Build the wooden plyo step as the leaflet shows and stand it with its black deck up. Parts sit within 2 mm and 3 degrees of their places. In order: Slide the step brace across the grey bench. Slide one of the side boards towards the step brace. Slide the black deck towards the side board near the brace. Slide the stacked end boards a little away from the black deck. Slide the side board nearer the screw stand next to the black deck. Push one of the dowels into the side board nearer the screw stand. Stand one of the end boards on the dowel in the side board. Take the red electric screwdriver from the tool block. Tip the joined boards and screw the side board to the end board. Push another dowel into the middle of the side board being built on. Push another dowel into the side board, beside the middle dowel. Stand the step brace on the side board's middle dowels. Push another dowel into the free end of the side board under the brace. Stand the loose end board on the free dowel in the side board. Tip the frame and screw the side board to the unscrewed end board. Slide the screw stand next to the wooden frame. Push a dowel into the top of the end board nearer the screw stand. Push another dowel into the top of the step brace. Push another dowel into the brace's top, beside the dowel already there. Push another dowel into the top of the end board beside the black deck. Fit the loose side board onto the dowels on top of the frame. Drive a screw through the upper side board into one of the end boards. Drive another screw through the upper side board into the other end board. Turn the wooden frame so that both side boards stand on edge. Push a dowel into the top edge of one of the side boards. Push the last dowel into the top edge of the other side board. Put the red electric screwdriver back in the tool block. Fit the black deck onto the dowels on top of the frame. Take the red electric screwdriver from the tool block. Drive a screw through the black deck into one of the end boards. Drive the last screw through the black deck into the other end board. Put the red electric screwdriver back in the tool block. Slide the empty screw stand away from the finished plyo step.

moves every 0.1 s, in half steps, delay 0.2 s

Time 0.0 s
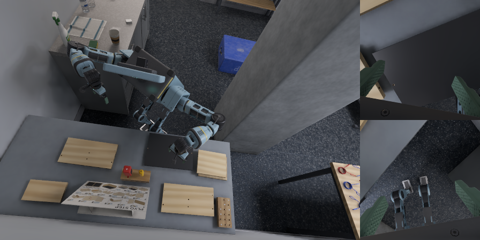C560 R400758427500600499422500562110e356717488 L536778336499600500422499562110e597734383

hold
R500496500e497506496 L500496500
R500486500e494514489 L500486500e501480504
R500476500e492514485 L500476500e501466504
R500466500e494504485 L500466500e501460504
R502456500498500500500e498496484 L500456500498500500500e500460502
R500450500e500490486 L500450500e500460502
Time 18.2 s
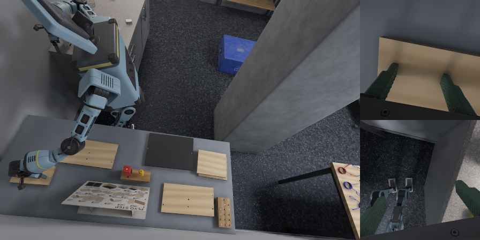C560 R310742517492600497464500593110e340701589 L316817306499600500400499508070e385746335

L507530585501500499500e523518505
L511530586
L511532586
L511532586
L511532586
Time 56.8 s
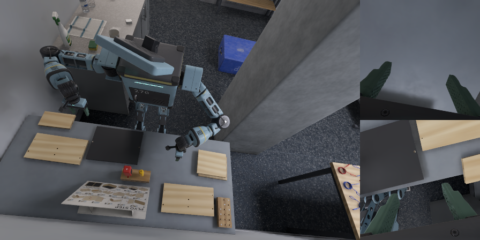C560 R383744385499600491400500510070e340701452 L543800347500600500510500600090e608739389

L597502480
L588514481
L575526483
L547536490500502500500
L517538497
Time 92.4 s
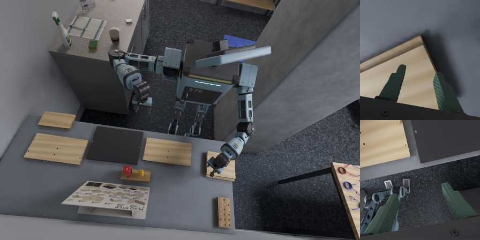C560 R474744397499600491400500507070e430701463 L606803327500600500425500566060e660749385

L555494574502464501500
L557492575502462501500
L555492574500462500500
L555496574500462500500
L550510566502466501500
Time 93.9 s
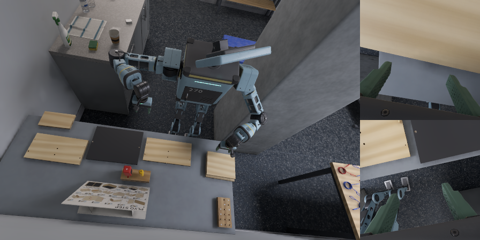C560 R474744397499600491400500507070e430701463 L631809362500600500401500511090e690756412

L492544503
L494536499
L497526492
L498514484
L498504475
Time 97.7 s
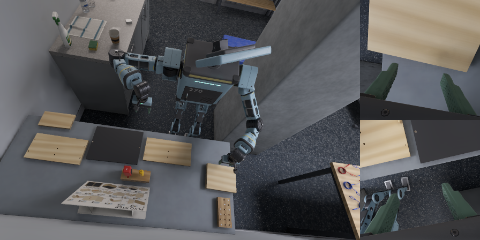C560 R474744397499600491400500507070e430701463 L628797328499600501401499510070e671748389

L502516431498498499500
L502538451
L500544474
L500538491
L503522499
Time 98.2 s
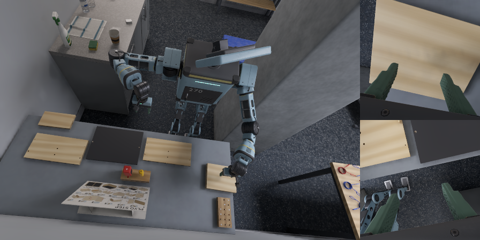C560 R474745397499600492400500507070e430701463 L628802310500600501400500508070e657743381

L500508500
hold
hold
L499516502500498500500
L499532502
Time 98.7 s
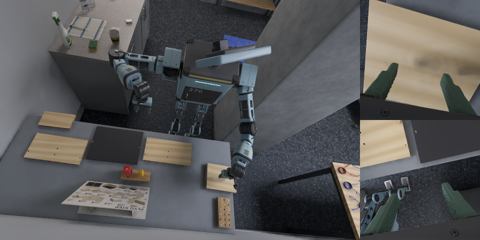C560 R474744397499600491400500507070e430701463 L628806310500600500400500508070e656744381

L500534500
L502528501
L500526500
L500524500
L500524500
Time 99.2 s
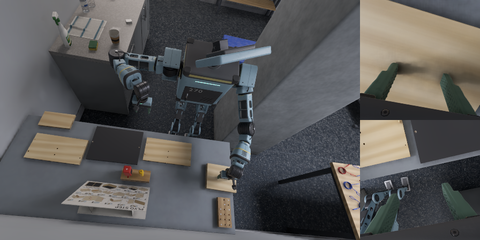C560 R474744397499600491400500507070e430701463 L628813310500600500400500507070e654745381

hold
hold
L502522501500500496500
hold
L501524503
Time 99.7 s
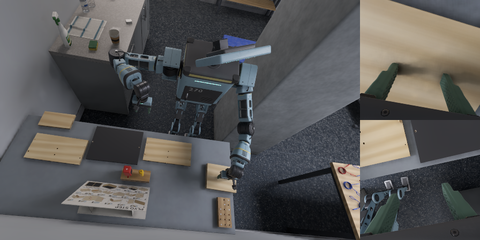C560 R474745398499600492400500507070e430701463 L628813310498600500400498507069e654745381

L497524516
L494526533
L493528551
L493528565e544532534
L493528571
L495528572
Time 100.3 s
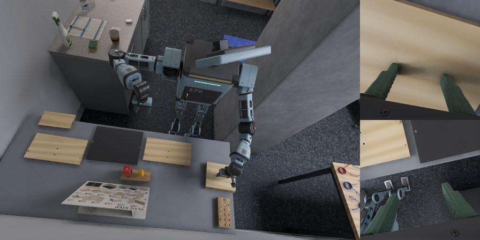C560 R474745397499600492400500507070e430701463 L626813316498600499400498507070e661750386

L495528572
L493528571
L494530569
L493532571
L495534572
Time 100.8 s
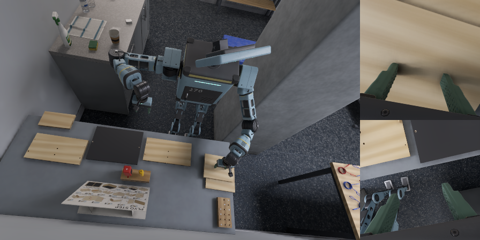C560 R474745397499600492400500507070e430701463 L623813332498600498400498507070e671755395

L496536570
L498536565
L494534569
L494536574
L494536574
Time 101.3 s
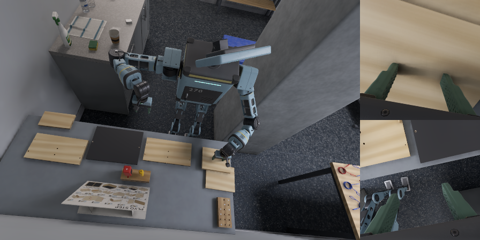C560 R474745397499600491400500507070e430701463 L621814348498600497400498507070e677760404

L496538575
L497542573
L495546576
L494550574e506514527
L498550569
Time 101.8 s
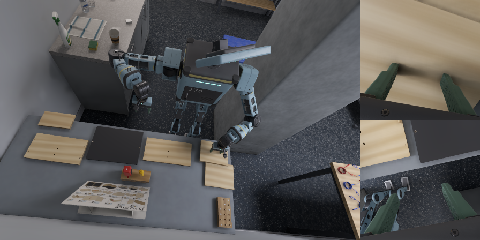C560 R474745397499600491400500507070e430701463 L618814364498600496400498506070e682763412

L502502495500500500500
R502502496 L502502495498500499500
hold
hold
L500502500
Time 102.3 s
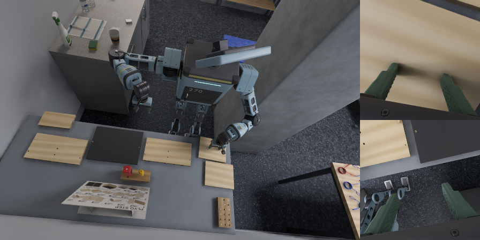C560 R475744397499600491400500507070e430701463 L618817368498600498400499507070e682763413

hold
hold
L500500500
L500486500
L500468500
L500446500
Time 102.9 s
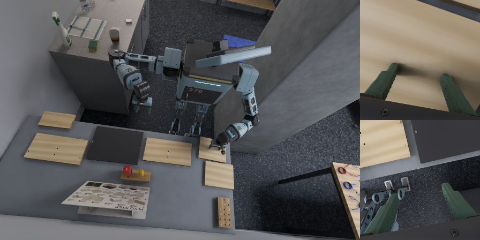C560 R475744397499600491400500507070e430701463 L618817368499600498400499507070e682763413

L499432502
L499430502
L500440500e506476476
L500466500e508480482
hold
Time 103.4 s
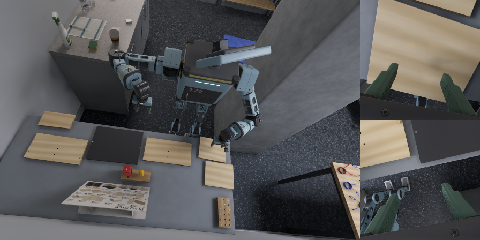C560 R475745397499600491400500507070e430701463 L618800368499600497400499507070e683758408

hold
hold
L500514491503500499500
L500530485
L499544487503500499500
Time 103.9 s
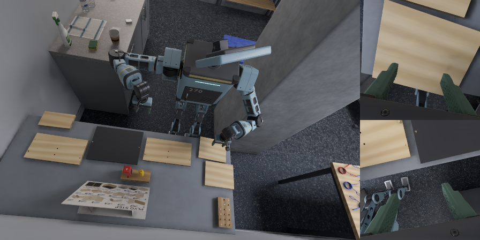C560 R475745397499600491400500507070e430701463 L618797368499600497400499507070e684757407

L501552492
L501546498501500498500
L500534500
L500518500
L500506500
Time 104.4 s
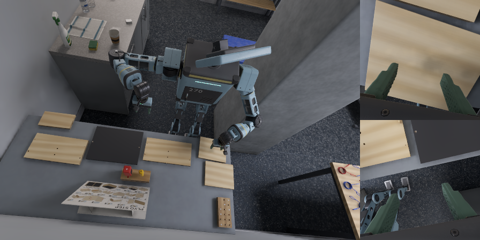C560 R475745397499600491400500507070e430701463 L618809365500600500400500507070e681760408

hold
hold
L500518500502502501500
L501534503
L501536503
L500530500
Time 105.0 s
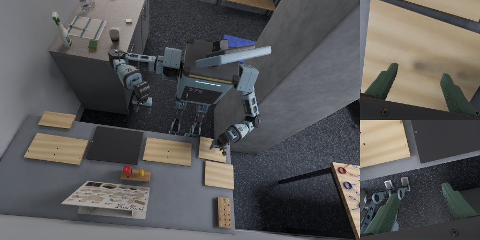C560 R474745397499600491400500507070e430701463 L618813365500600500400500508070e681761409

L500526500
L500528500
L504530502
hold
R500500496
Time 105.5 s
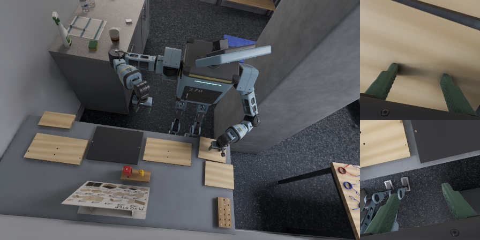C560 R474745398499600491400500507070e430701463 L617817365498600500400498508070e680762410

hold
L502530505
L503530523
L502528545
L503528558
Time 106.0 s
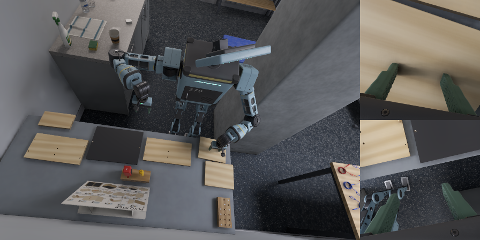C560 R474745397499600492400500507070e430701463 L617817366498600500400498508070e681762411

L505528553
L505528537
hold
L506528516503502497500
hold
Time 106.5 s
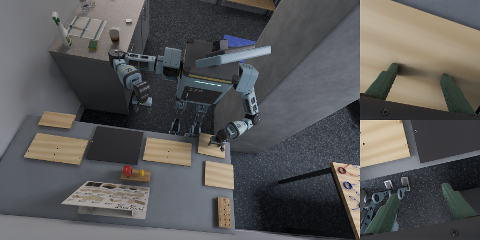C560 R474745397499600492400500507070e430701463 L617817374498600499400498508070e684763415

hold
L518528523
L529528533
L525528522
hold
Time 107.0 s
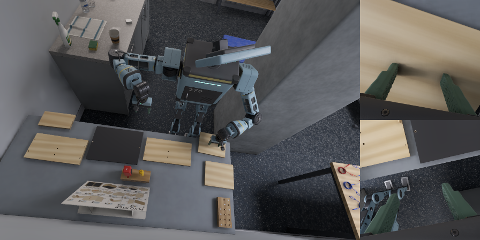C560 R474745397499600491400500507070e430701463 L620817378498600500400498508070e686762417

hold
hold
L505518504501500498500
L503506503
L502488501500500500500
L500468500e507486490
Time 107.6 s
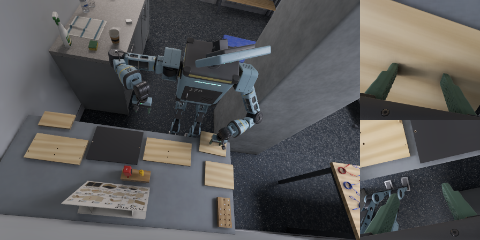C560 R474745397499600491400500507070e430701463 L620817378498600500400498508070e687762418

L498444499
L497430501
L500430500
L501436498e507476475
L502462501e507480479
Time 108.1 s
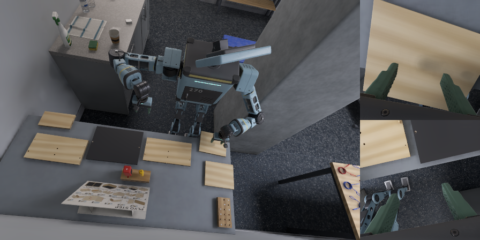C560 R474744397499600491400500507070e430701463 L620805378498600500400498509070e688759415

hold
hold
hold
L500478500e507478484
L500450500e515454465
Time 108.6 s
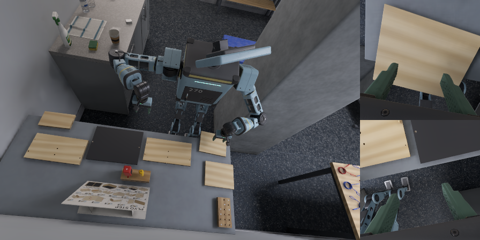C560 R474745397499600491400500507070e430701463 L620796378499600500400499509070e689756411

L501426498e518434453
R500502500 L500416500e517426451
L500426500e513434460
L500446500502500501500e508452473
L500472500e504476486
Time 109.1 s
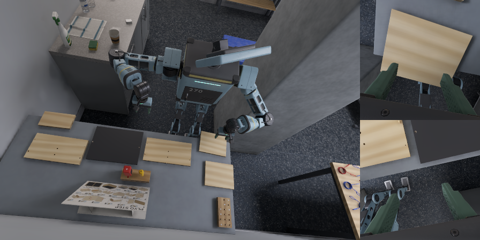C560 R474745397499600491400500507070e430701463 L620779378499600499400499509070e693739400

Le502492496
hold
hold
hold
B498498500
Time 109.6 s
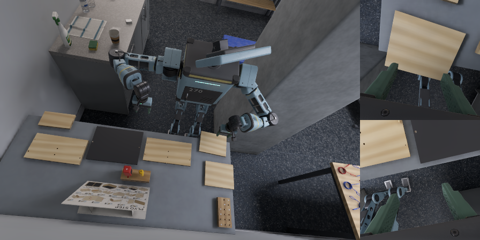C560 R474745397499600491400500507070e430701463 L620774378498600500400498509070e694736398

B496494500
B493490500
B490486500
B487482500
B485479499
B483476499
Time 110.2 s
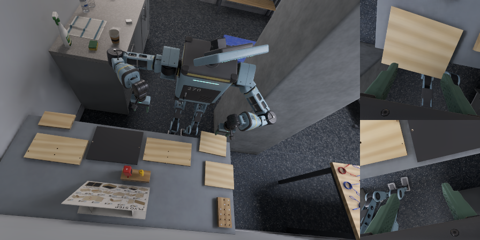C560 R470745401499600492400500507070e424701468 L616774382498600500400498509070e688736403

B480473500
B478470500
B477468499
B476466499
B475465500
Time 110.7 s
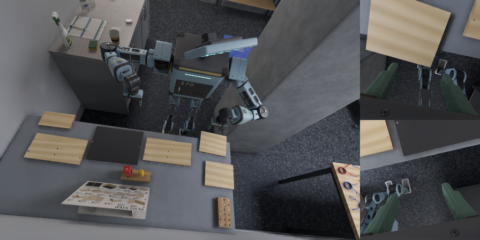C560 R456745413499600492400500508070e409701481 L602774394498600500400498509070e673736415

B474463500
B473463499
B473463499
B473463500
B474464500
